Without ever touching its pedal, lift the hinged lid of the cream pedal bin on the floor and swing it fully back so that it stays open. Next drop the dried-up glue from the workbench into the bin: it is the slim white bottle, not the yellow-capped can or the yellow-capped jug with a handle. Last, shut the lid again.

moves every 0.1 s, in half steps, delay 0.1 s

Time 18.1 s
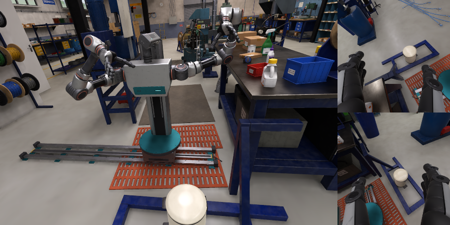C529 R435552468571556456445504416126t500425645i523574647m500574647r477574647e343588501 L579535511481562424420536548126t500576645i523426647m500426647r477426647e605572593

hold
B500499496
B500495484
B500491469
B500487454
B501483443
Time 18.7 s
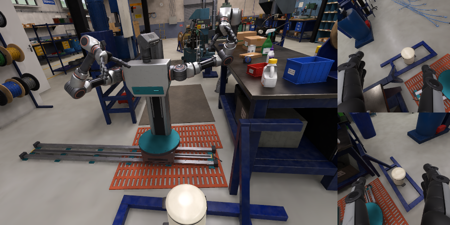C529 R421552470566556450438504422126t500425645i523574647m500574647r477574647e332588512 L568535501475562426425536555126t500576645i523426647m500426647r477426647e601572580

B502481436
B503480433
B504480433
B504481436
B505484443
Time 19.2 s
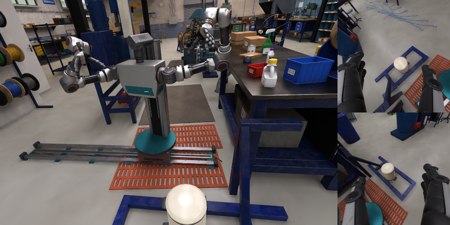C529 R379552483552556435420504440126t500425645i523574647m500574647r477574647e304588546 L530535476457562435441536573126t500576645i523426647m500426647r477426647e582572544

B505488454
B503492468
B502496483
hold
hold
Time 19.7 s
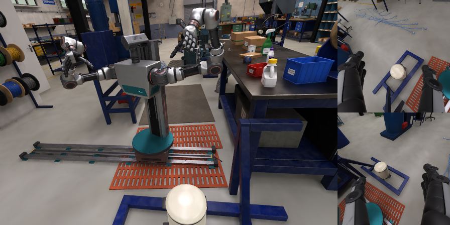C529 R363552491545556430414504449126t500425645i523574647m500574647r477574647e295588561 L512535467450562439449536578126t500576645i523426647m500426647r477426647e571572529

hold
hold
hold
hold
hold
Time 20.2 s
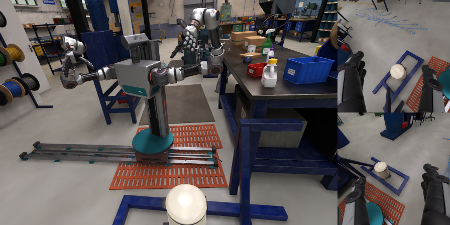C529 R364552490545556430414504448126t500425645i523574647m500574647r477574647e295588560 L513535467450562439449536578126t500576645i523426647m500426647r477426647e572572529

L499522492500496498500t500497500i500503500m500503500r500503500
L497546481501492496500t500491500i500509500m500509500r500509500
L497566469503488494500t500488500i500512500m500512500r500512500
L496582463503484492500t500489500i500511500m500511500r500511500
L496592461502482490500t500491500i500511500m500511500r500511500
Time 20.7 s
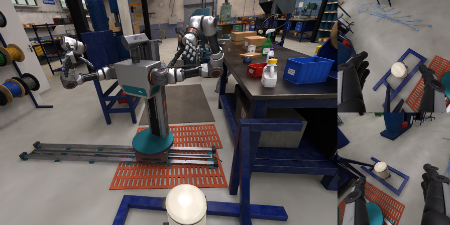C529 R364552490545556430414504448126t500425645i523574647m500574647r477574647e295588560 L512550461458565436444537574110t500565645i523438647m500438647r477438647e573579530

L496594461503482490500t500493500i500509500m500509500r500509500
L496594461503484490500t500494500i500504500m500504500r500504500
L496594459503482490500t500494500i500504500m500504500r500504500
L496592461503482492500t500501500i500502500m500502500r500502500
L496592461501482492500t500490501i500509500m500509500r500509500
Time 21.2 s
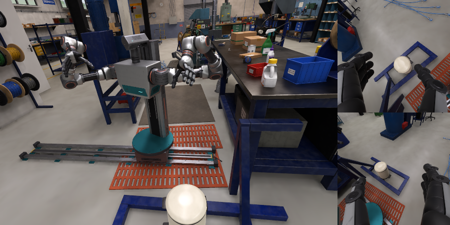C529 R364552490545556430414504448126t500425645i523574647m500574647r477574647e295588560 L511576450475569432435540565093t500557646i523446647m500446647r477446647e574583537

L496594459502482490500t500499499i500501500m500501500r500501500
L496594459503482490500t500493500i500503500m500503500r500503500
L496594459503484490500t500501499i500497500m500497500r500497500
L494594459502484490500e495494465
L494594459501482492500
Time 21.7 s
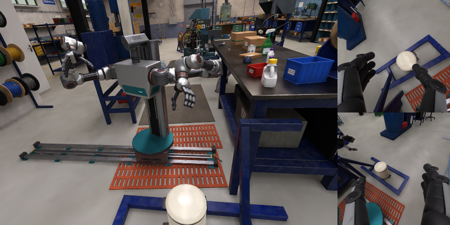C529 R364552490544556430414504449126t500425645i523574647m500574647r477574647e295588560 L510603438493572431429545555088t500554646i523448647m500448647r477448647e573581532

L494594461503482492500
L492594462504484488500
L488596462504488488500
L481596463504490486500
L477594466504494486500
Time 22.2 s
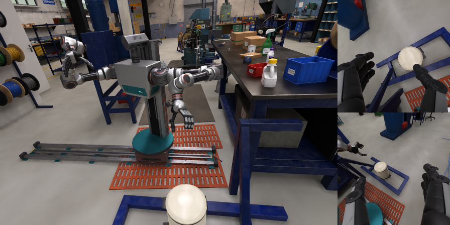C529 R364552490544556430414504449126t500425645i523574647m500574647r477574647e295588560 L507629427509574434427550547090t500555645i523448647m500448647r477448647e569580514

L470594469506498485500
L466594472507500483500
L461594476507502483500
L457592479509506483500
L452590481509510483500
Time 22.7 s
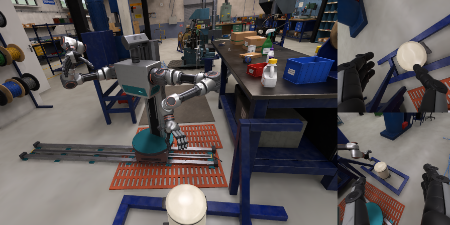C529 R364552490544556430414504449126t500425645i523574647m500574647r477574647e295588560 L497655420519577438436557552090t500555645i523448647m500448647r477448647e558589492

L450590482511512481500
L450588482511512481500
L450588484509512483500e438550442
L450588484509514483500e434546445
L450586482509514481500
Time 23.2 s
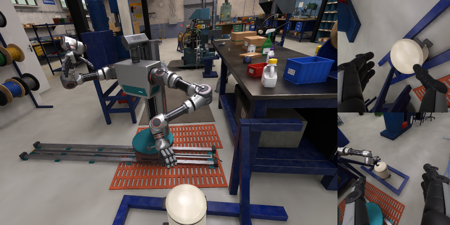C529 R364552490544556430414504449126t500425645i523574647m500574647r477574647e295588560 L483681415525578443454561564090t500555645i523448647m500448647r477448647e541603474

L452584484511512481500
L453578487508510485500
L463564488506510489500
L473548492505508491500
L484526496
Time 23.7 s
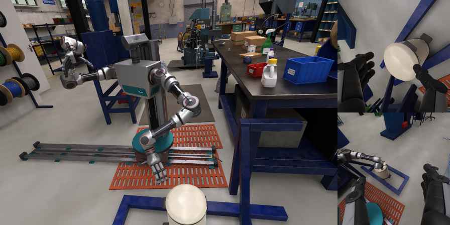C529 R364552490544556430414504449126t500425645i523574647m500574647r477574647e295588560 L472700412531579447469562573090t500555645i523448647m500448647r477448647e524615466

hold
hold
hold
L501524496
L503552492
